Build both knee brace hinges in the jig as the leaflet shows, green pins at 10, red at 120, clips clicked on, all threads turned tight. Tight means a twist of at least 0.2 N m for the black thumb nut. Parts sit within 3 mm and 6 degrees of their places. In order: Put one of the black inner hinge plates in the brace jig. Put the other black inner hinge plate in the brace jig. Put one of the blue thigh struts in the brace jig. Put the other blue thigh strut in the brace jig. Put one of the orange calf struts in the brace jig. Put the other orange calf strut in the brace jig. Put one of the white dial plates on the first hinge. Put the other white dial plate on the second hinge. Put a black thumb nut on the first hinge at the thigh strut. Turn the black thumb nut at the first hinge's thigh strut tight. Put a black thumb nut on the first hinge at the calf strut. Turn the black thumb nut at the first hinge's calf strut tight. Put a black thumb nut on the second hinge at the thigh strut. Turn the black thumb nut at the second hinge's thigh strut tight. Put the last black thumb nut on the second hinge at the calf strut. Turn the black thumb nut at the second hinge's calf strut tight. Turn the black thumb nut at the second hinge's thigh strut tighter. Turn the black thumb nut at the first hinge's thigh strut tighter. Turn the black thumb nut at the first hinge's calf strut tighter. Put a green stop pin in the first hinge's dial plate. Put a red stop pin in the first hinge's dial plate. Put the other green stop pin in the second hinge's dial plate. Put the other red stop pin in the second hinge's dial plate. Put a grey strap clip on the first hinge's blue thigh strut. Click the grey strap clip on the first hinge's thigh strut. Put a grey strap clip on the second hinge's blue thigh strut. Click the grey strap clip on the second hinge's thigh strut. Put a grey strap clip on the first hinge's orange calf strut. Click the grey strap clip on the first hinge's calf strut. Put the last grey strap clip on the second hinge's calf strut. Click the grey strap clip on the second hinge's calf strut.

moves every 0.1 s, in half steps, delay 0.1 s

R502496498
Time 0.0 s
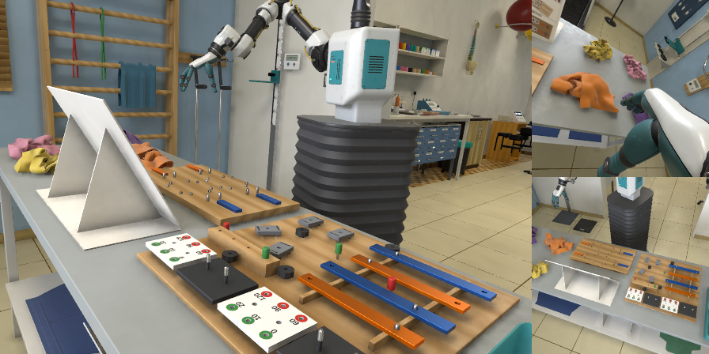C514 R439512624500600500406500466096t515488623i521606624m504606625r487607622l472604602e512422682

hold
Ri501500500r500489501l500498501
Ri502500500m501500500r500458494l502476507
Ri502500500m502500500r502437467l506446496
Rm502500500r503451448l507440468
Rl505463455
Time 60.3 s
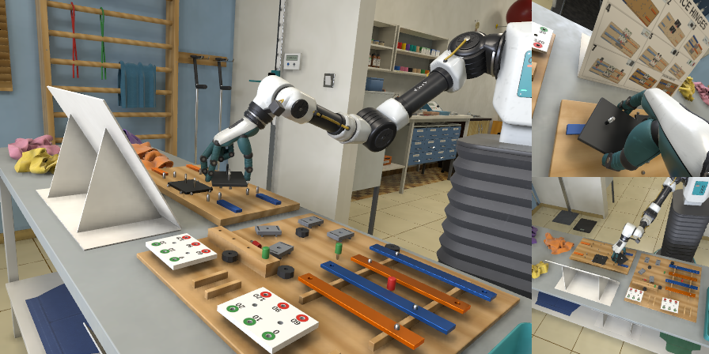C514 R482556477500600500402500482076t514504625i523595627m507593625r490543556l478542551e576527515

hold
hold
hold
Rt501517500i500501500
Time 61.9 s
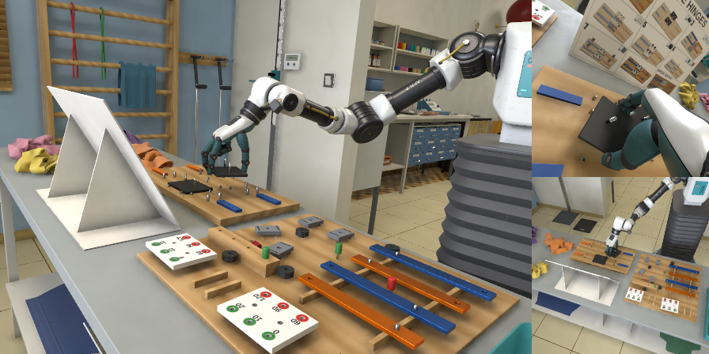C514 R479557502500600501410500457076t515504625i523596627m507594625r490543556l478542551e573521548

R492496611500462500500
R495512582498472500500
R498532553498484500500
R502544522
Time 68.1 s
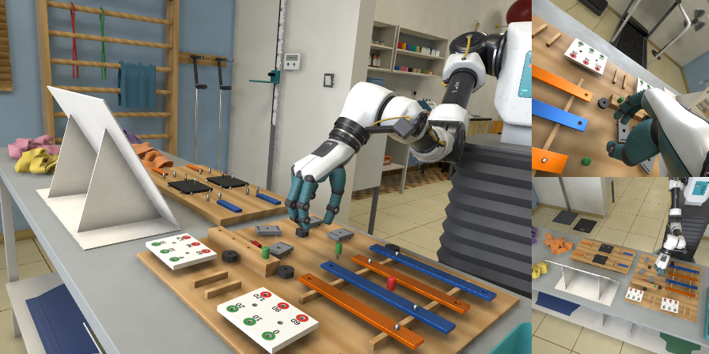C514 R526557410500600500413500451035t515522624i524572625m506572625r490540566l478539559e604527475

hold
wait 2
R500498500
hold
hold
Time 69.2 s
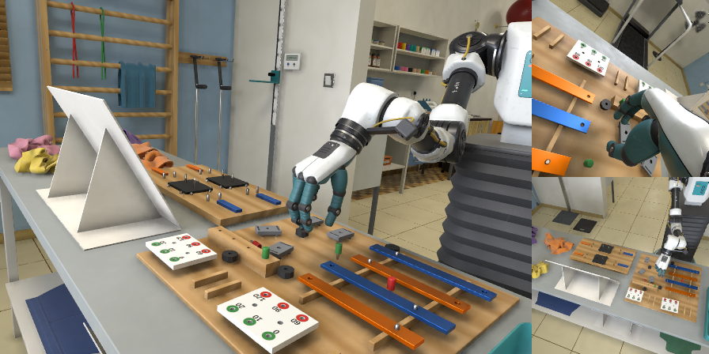C514 R527557407500600500414500449035t515522624i524572625m506572625r490540566l478539559e604527474

B500497553
B500497552
B499498540
B500499522
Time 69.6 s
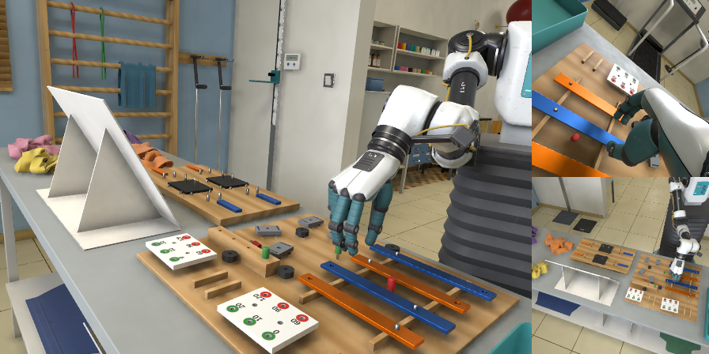C514 R542557387500600500422500437035t515522624i524572625m506572625r490540566l478539559e608527465

hold
hold
hold
hold
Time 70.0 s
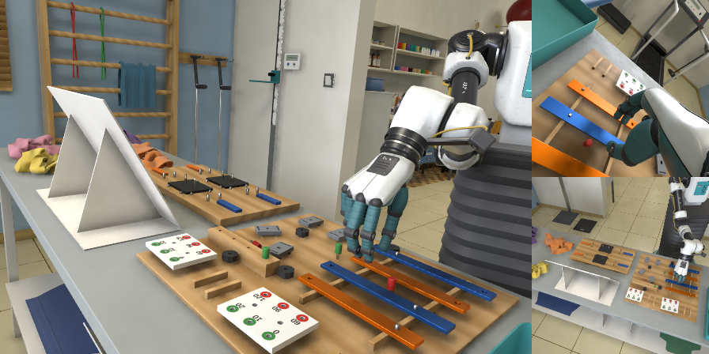C514 R544557385500600500423500436035t515522624i524572625m506572625r490540566l478539559e609527463

hold
R502514500
R502532500500502502500
R502544502
R504540501
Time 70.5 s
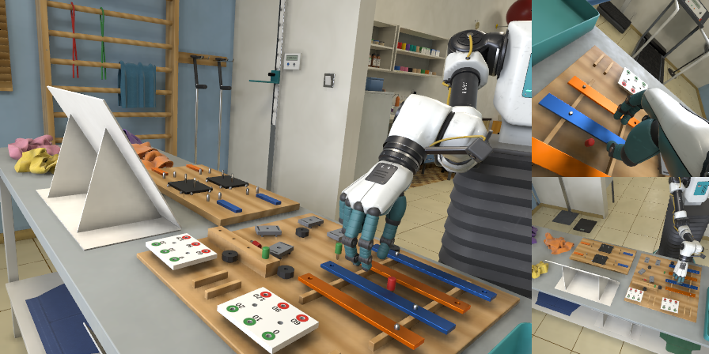C514 R544562385500600500423500436035t515522624i524572625m506572625r490540566l478539559e609528463

R502536502
R502532500
R502526500
R504520501
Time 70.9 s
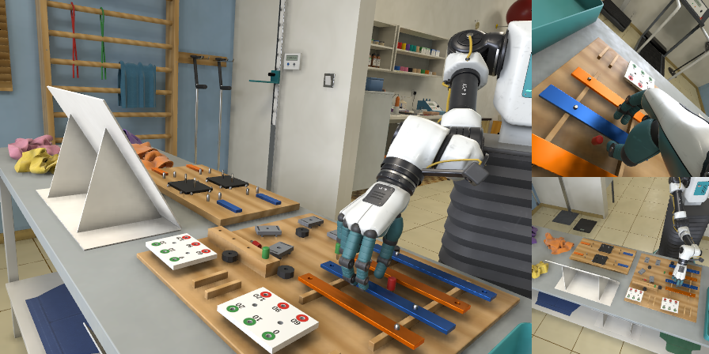C514 R544569384500600500423500436035t515522624i524572625m506572625r490540566l478539559e610529464

R502508502
hold
hold
Rt500504500i500495500m500495500
hold
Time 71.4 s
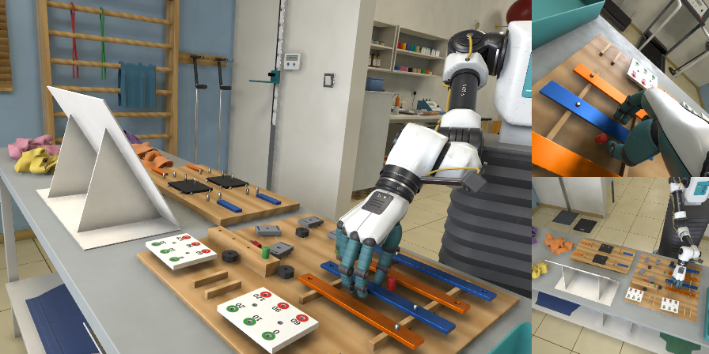C514 R544572385500600500423500436035t515522624i524572625m506572625r490540566l478539559e610529465

Rt500504500i500495500m500495500
Rt500504500i500495500m500495500
Ri500495500m500495500
Rt500503500i500495500m500495500
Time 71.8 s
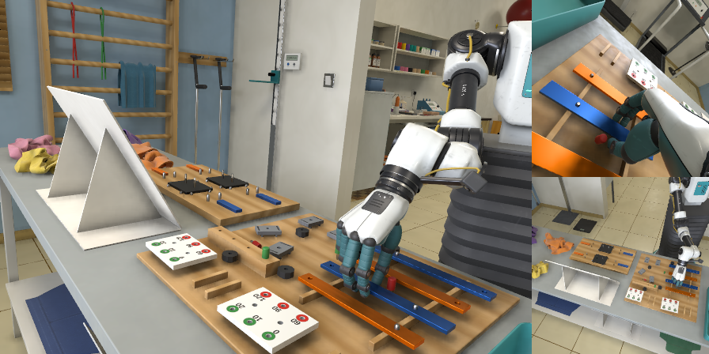C514 R544572385500600500423500436024t515526624i524566625m506566625r490540566l478539559e610529465

Ri500499499m500499499
Rt501510497i499496498m500496498r500500498l501500499
Rt501518495i499493498m499493497r500500497l501500497
Rt501519494i498491498m499492497r500500497
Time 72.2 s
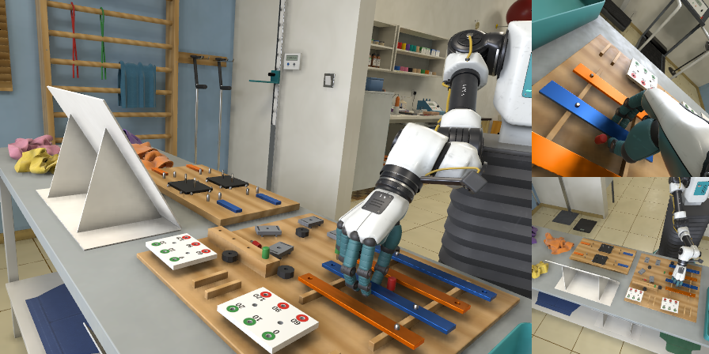C514 R544572385500600500423500436021t515527624i524563625m506563625r490540566l479539559e610529465

Rt501519494i498490497m499491496r500500497l501500497
Rm500490496r500500497
Ri499490497r500500497l500501498
R502490502r500500497l500500498
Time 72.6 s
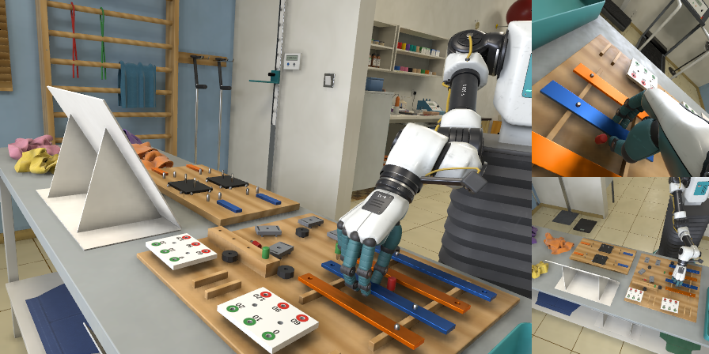C514 R544572385500600500423500436019t515529624i523563625m506563625r490540562l479539555e610529465

R502482502
R502466500r500501497l500501498
R504450499
R504438499
